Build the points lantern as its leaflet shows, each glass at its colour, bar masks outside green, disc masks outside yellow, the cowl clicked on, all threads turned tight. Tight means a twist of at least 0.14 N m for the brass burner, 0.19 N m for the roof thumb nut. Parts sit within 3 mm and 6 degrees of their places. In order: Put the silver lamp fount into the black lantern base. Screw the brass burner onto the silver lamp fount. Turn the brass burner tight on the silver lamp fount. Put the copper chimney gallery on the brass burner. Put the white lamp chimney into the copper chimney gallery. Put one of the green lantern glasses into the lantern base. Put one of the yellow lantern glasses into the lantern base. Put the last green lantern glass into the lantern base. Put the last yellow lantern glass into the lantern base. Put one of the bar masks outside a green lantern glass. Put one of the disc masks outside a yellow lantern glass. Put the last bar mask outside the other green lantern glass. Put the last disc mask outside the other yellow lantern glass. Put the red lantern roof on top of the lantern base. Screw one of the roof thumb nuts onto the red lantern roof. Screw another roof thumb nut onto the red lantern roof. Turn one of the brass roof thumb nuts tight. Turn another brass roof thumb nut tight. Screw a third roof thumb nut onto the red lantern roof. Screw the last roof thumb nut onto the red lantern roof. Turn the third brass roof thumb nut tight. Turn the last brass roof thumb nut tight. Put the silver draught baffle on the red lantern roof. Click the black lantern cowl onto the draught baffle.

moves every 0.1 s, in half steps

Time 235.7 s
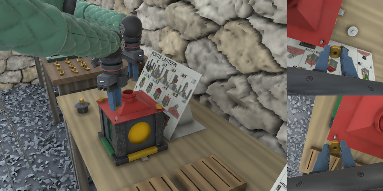C525 R472606454500600500548500587023e432505343 L485606517500600500447500585023e403542612

R496496502 L529498464501480498500
L513500482
L503498497498496499500
hold
L496496502
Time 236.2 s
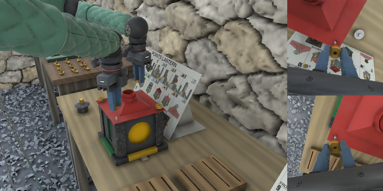C525 R471606454500600500549500587023e432505343 L490606511500600500437500577023e406542606

hold
hold
R496498502
L496496502
hold
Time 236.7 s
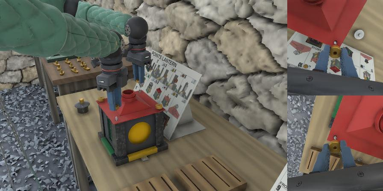C525 R471606454500600500549500587023e432505343 L490606510500600500437500577023e406543606

hold
hold
hold
R497508500 L497508500
R497522500e515506513 L497522500
R497530503 L497530500
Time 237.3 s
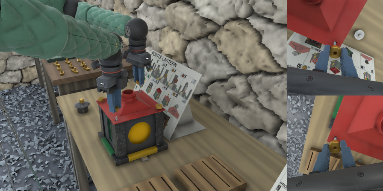C525 R471608454500600500549500587023e433505344 L490608511500600500437500577023e406544606

R499526502 L499526502
R497524500 L499522502
R497518500 L497516500
R494514500 L494514500
R494510500 L496512502
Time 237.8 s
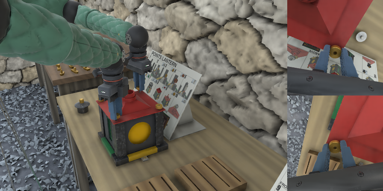C525 R471615454500600500549500587023e435507345 L490615511500600500437500577023e405546605

R497504500
hold
hold
L497500503500516500500
R496502502500508500500 L497500503500536500500
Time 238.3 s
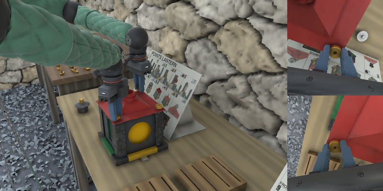C525 R471616454500600500549500587023e435508346 L490616511500600499443501582023e405547604

R496502502500546500500 L497500503502566501500
R497502500500586500500 L499500502501592498500
R497502500500606500500 L499500502501602498500
R496502502500612500500 L499500502500608500500
R496500502500612500500e506504505 L499500502500606500500
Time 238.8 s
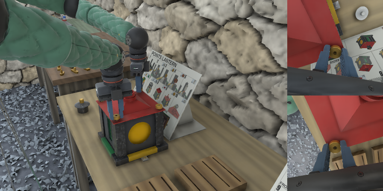C525 R471616454500600500594500534023e434509345 L490616511500600500514500599023e408540605

R496500502500614500500 L499500502501608498500
R496500502500614500500 L499500502501608498500
R497500500500612500500 L499500502500606500500
R497500500500612500500 L497500500500606500500
R499500502500614500500 L497500500500608497500
